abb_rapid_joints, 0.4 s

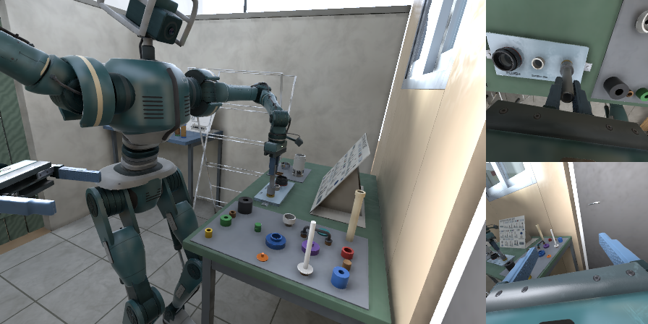R joints -2 125 -67 129 68 71 4, 320 -362 264, 82 57 -4, 57 -82 0, 110. L joints 101 79 -116 125 83 -76 51, 340 328 120, -1 -1 -100, 8 -100 1, 19. Torso joints 404. Base. Camera 761 -513 458, -53 79 -31, 81 58 7
T_ROB_R: MoveAbsJ [-1.8,125.4,-67.0,129.4,68.4,71.4,4.2], vmax, fine, tool0;
T_ROB_R: g_MoveTo 110.0;
T_ROB_L: MoveAbsJ [100.8,78.6,-116.0,125.5,83.2,-76.3,51.5], vmax, fine, tool0;
T_ROB_L: g_MoveTo 18.8;
Set_torso [404.1];
Set_base [0.0,0.0,0.0];

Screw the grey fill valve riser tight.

T_ROB_R: MoveAbsJ [-1.8,125.4,-67.0,129.4,68.4,71.4,4.1], vmax, fine, tool0;
T_ROB_L: MoveAbsJ [101.8,79.1,-117.2,125.6,83.1,-75.4,-1.2], vmax, fine, tool0;
T_ROB_L: g_MoveTo 0.0;
